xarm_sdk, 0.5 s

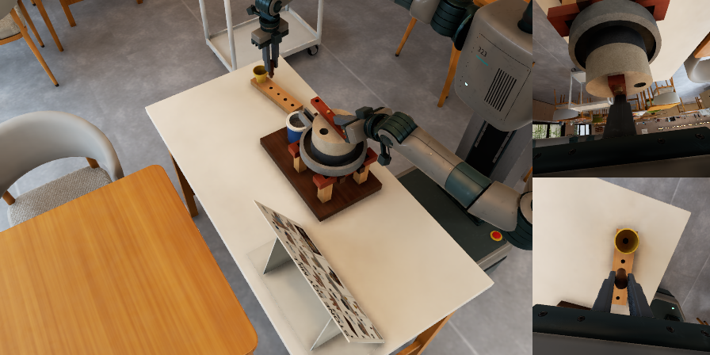R 541 -580 140, 0 0 -100, -99 -16 0, 23. L 580 -120 292, 1 -81 -58, 100 1 1, 0. Base. Camera 1174 585 1258, -27 -53 -81, -87 49 -4
right.set_servo_cartesian([541.0, -580.0, 139.7, -179.7, -0.1, -80.7])
right.set_gripper_position(155)
left.set_servo_cartesian([579.9, -119.5, 292.3, 179.5, 54.6, 90.1])
left.set_gripper_position(0)
base.move(0.0, 0.0, 0.0)

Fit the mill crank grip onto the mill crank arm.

right.set_servo_cartesian([551.3, -490.1, 270.7, -180.0, 0.2, -83.6])
right.set_gripper_position(8)
left.set_servo_cartesian([579.8, -119.0, 288.2, 179.5, 54.4, 90.2])
base.move(-0.1, 0.1, 0.0)
